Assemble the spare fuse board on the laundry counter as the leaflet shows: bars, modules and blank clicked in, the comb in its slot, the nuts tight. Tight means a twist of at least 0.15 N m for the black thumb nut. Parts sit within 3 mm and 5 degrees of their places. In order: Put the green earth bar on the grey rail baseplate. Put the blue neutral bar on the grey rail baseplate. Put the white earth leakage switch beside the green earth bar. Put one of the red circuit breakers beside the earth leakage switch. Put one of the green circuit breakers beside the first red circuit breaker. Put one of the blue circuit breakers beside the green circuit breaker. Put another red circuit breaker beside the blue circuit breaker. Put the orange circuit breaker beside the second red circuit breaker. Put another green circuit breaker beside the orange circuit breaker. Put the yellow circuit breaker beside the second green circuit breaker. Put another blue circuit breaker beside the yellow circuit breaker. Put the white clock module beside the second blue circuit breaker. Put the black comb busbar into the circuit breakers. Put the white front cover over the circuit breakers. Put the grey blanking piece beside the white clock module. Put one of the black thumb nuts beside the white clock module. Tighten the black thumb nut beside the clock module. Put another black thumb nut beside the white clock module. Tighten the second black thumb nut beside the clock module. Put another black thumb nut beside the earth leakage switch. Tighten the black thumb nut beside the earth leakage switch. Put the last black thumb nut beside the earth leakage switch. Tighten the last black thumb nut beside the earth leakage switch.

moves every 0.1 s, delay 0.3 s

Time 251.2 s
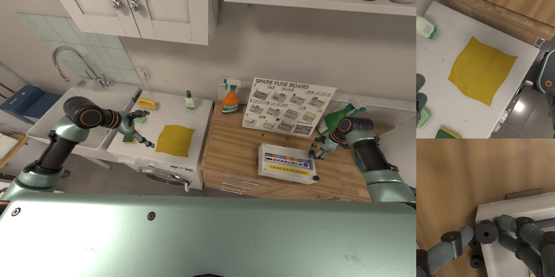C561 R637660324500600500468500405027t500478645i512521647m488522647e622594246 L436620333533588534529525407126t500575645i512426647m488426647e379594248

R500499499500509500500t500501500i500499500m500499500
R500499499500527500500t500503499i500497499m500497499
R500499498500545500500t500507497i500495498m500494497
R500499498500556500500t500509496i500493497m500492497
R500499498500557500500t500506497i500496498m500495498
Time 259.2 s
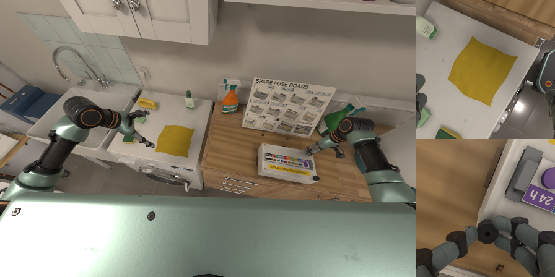C561 R637660324500600501401500487015t500484645i512516646m488516646e622594245 L436620333533588534529525407126t500575645i512426647m488426647e379594248

R499498498499559500500
R498499498500559500500
R498499498500559500500
R498498498500557500500
R498498499500557501500
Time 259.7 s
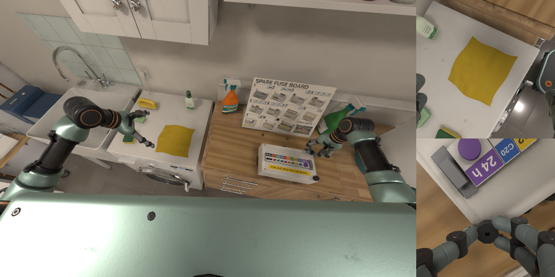C561 R637660323500600500439500579015t500484645i512515646m488515646e622594245 L436620333533588534529525407126t500575645i512426647m488426647e379594248

R498499499500558501500
R498498499500558500500
R498498499500558500500
R499499499500558501500
R499498500500557501500
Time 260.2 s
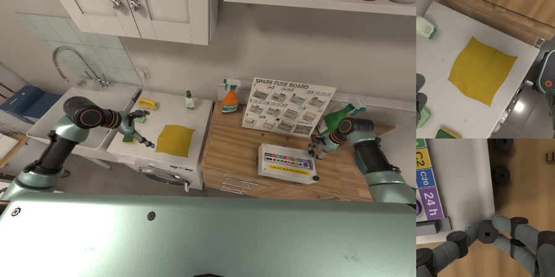C561 R636660323499600500537500593015t500484645i512516646m488516646e622594245 L436620333533588534529525407126t500575645i512426647m488426647e379594248

R499498500499558500500
R499499500499558500500
R499498500500559500500
R500498500500559500500
R500498500500558500500
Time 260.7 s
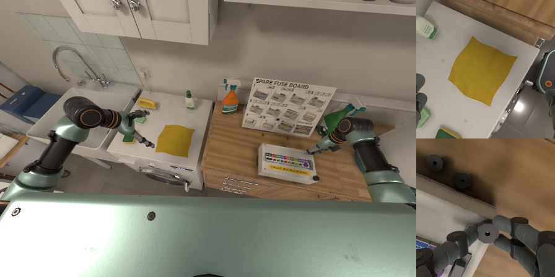C561 R636660323500600500599500516015t500484645i512516646m488516646e622594245 L436620333533588534529525407126t500575645i512426647m488426647e379594248

R500498499500558500500
R500498499500559500500
R500498499500557501500
R500498499500554501500
R500498499500535500500
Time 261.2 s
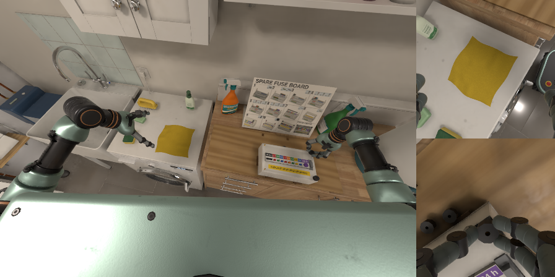C561 R636660324500600500563500423015t500484645i512516646m488516646e621595245 L436620333533588534529525407126t500575645i512426647m488426647e379594248

hold
hold
hold
R499498498500498500500t500504499i500497499m500497499
R499498498500493500500t500499500i500499500m500499500
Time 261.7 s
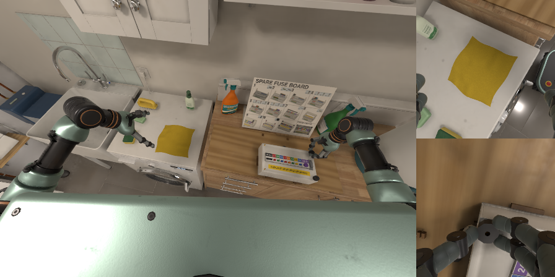C561 R636660324500600500507500400015t500484645i512516646m488516646e621594246 L436620333533588534529525407126t500575645i512426647m488426647e379594248

R499498498500474500500t500499500i500502500m500502500
R498499498501453500500t500498500i500503500m500503500
R498499498501443500500t500497500i500504500m500504500
R499499498501440499500m500503500
R500499498500441499500
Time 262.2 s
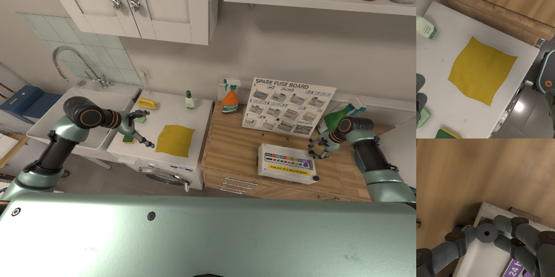C561 R636660324499600500531500405018t500482646i512517646m488516646e622594246 L436620333533588534529525407126t500575645i512426647m488426647e379594248

R500499498500440499500
R500499498500440500500t500499500m500501500
R500499497501439500500i500501500m500501500
R500499497501440500500t500499500m500501500
R500499498500440500500
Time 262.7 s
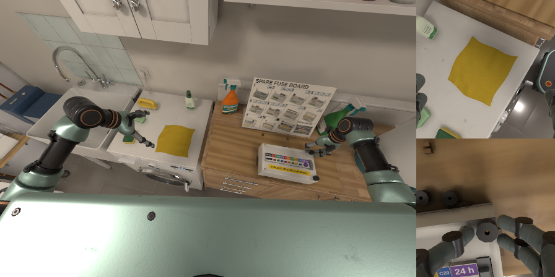C561 R636660324500600500598500481024t500479646i512520646m488520646e622594245 L436620333533588534529525407126t500575645i512426647m488426647e379594248

R501499499500440499500
R501499499501440499500
R501499499501439500500
R501499499500439500500
R501499500500439499500
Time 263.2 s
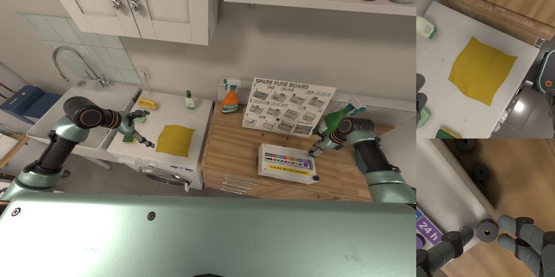C561 R637660323500600500564500577026t500478646i512521646m488521646e622594245 L436620333533588534529525407126t500575645i512426647m488426647e379594248

R501499500500441499500
R500499500500440500500
R499499500501440500500
R499499501501440500500
R499499500501441499500
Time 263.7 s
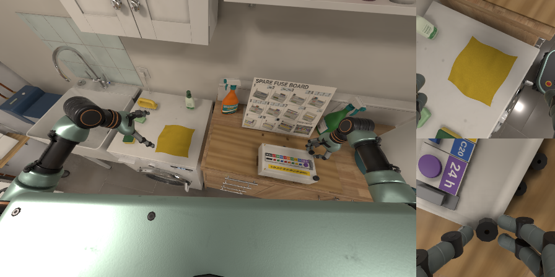C561 R637660323500600500462500593026t500478646i512521646m488521646e622594245 L436620333533588534529525407126t500575645i512426647m488426647e379594248

R499499500500439499500
R499498500500440499500
R498498500500440500500
R498499500501441500500
R498499500501440500500
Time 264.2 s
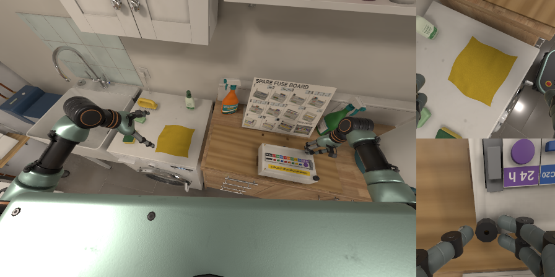C561 R637660324500600500400500510026t500478646i512521646m488521646e622594246 L436620333533588534529525407126t500575645i512426647m488426647e379594248

R498499499501444499500
R498499499500463499500
R499499498500486500500
R500499499
hold
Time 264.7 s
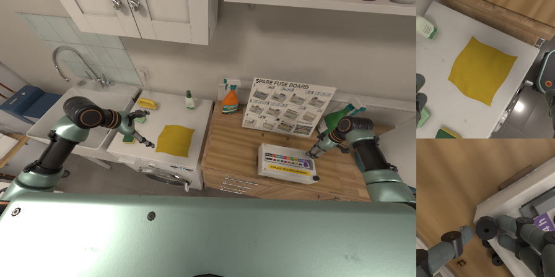C561 R636660324500600501439500421026t500478646i512521646m488521646e621595246 L436620333533588534529525407126t500575645i512426647m488426647e379594248

Rt500504500i500496500m500496500
R500499499500501500500t500511500i500489500m500489500
R499499498500502500500t500506498i500496499m500497499
R499499498500503500500t500510495i500492497m500493497
R499500499500503500500t500516491i500487494m500491495
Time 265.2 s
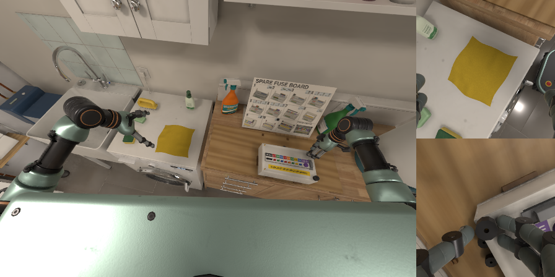C561 R636660324499600500443500418022t500480646i512519646m488519646e621595246 L436620333533588534529525407126t500575645i512426647m488426647e379594248

R499499499500504500500t500518492m500491496
R499498498500507500500t500518492i500485494m500492497
R500498499500525500500
R500498499500545500500t500519492i500484494m500491497
R500498499500555500500t500516493i500486495m500493497
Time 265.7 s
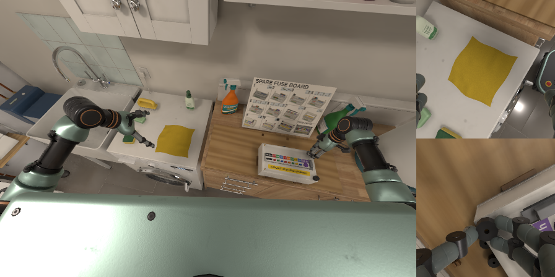C561 R636660324499600500438500421014t500484644i512517646m488512644e621595246 L436620333533588534529525407126t500575645i512426647m488426647e379594248

R500498498500556500500t500513495i500488496m500495499
R500498498500556500500t500516494i500487496m500493498
R500498498500556500500t500518493i500485495m500492497
R500498498500557501500t500519491i500484494m500491496
R500498498500557501500
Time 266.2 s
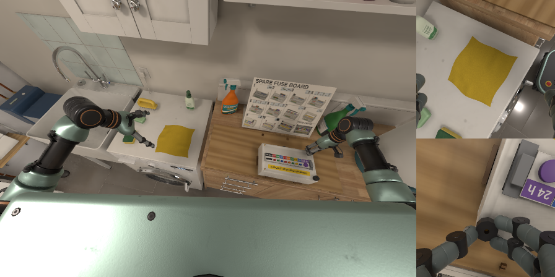C561 R637660324500600501400500492014t500484645i512517646m488512644e621595246 L436620333533588534529525407126t500575645i512426647m488426647e379594248

R500498498499558501500
R499498498499558500500t500513495i500488496m500495498
R499498498500557500500t500514494i500487495m500494497
R499498497500557500500t500512495i500488496m500495498
R499498497500556500500t500514494i500487495m500493497
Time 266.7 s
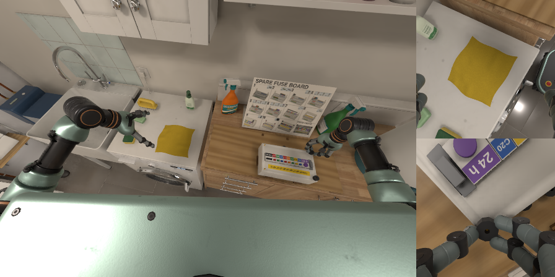C561 R637660324499600500441500581013t500484645i512517646m488512644e622594246 L436620333533588534529525407126t500575645i512426647m488426647e379594248

R498498498500556500500t500516493i500485495m500492497
R498498498500557501500t500512495i500488496m500495498
R498498498500557501500
R498498498500558500500
R498498498499558500500m500494498
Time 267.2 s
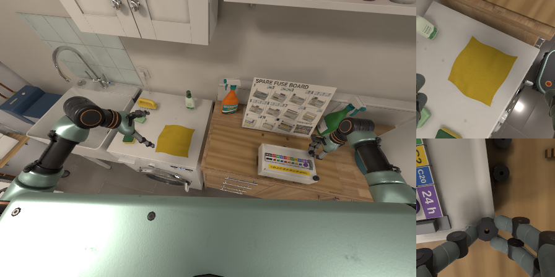C561 R637660323500600500537500593014t500484645i512517646m488512644e622594245 L436620333533588534529525407126t500575645i512426647m488426647e379594248

R498498499499558500500
R498498500500556500500t500513494i500487495
R498498501500557500500t500515493i500486494m500495498
R498498501500555500500t500517492i500484493m500494497
R499498501500536500500t500518492i500483493
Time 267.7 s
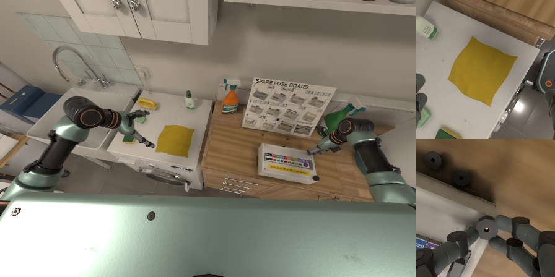C561 R636660323500600500599500516012t500484645i512517646m488510644e622594245 L436620333533588534529525408126t500575645i512426647m488426647e379594248

hold
R501498500501503500500t500517492m500495498
hold
hold
R501498500500499500500t500513495i500487495m500496499
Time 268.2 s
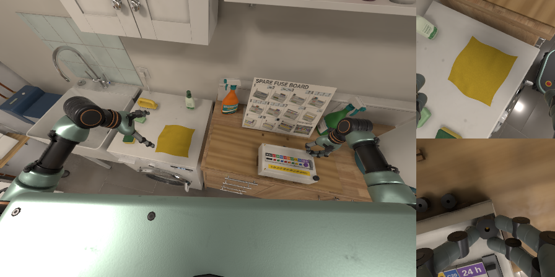C561 R636660323500600500590500457011t500485644i512517646m488508643e622594245 L436620333533588534529525407126t500575645i512426647m488426647e379594248

R501498500500498500500t500504499i500495499m500499500
R501498501500498500500t500499500i500501500m500501500
R501497501500498500500t500498500i500502500m500502500
R501491501t500497500i500503500m500504500
R501484501t500497500i500504500m500504500
